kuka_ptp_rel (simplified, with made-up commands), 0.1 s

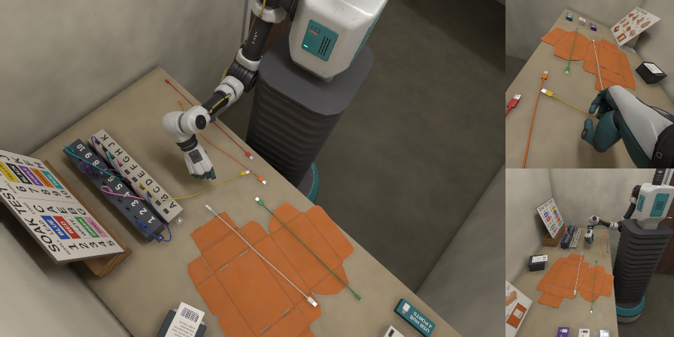R joints 10 4 101 42 -97 -44, 407 -133 886, -21 12 -97, 52 85 0, 3, tips 18 34 107, 19 60 108, 6 43 74, -10 41 66, -22 39 60. Torso joints 458. Base. Camera 813 158 2041, -39 -13 -91, -53 84 11

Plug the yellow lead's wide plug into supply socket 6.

PTP_REL {A1 -0.16, A2 -0.29, A3 0.36, A4 -0.37, A5 -0.16, A6 0.04}
SET_base({forward -5.0, left 7.0, turn_left -0.10})
